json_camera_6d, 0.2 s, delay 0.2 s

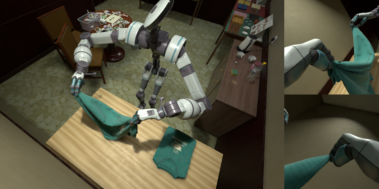R -434 -6 865, -9 98 -18, 21 -15 -96, 0, tips 19 53 150, 27 70 154, 6 67 153. L -48 175 825, -59 58 57, 76 16 63, 0, tips 12 -51 152, 31 -59 153, 8 -69 157. Base. Camera 2012, 5 -56 -83
{"right": {"position": [-0.434, -0.006, 0.865], "rotation": [0.973, 0.124, 0.196, 0.214, -0.154, -0.964], "gripper": 0.000, "thumb": [0.019, 0.053, 0.150], "index": [0.027, 0.070, 0.154], "middle": [0.006, 0.067, 0.153]}, "left": {"position": [-0.048, 0.175, 0.825], "rotation": [-0.268, -0.802, 0.534, 0.763, 0.161, 0.625], "gripper": 0.000, "thumb": [0.012, -0.051, 0.152], "index": [0.031, -0.059, 0.153], "middle": [0.008, -0.069, 0.157]}, "base": [0.000, 0.000, 0.000]}

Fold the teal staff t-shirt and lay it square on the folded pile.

{"right": {"position": [-0.431, -0.020, 0.832], "rotation": [0.942, 0.155, 0.299, 0.314, -0.090, -0.945], "gripper": 0.000, "thumb": [0.026, 0.082, 0.136], "index": [0.029, 0.045, 0.143], "middle": [0.007, 0.058, 0.148]}, "left": {"position": [-0.049, 0.186, 0.843], "rotation": [-0.265, -0.802, 0.536, 0.757, 0.171, 0.630], "gripper": 0.000, "thumb": [0.026, -0.090, 0.133], "index": [0.028, -0.039, 0.142], "middle": [0.007, -0.051, 0.147]}, "base": [0.000, 0.000, 0.000]}
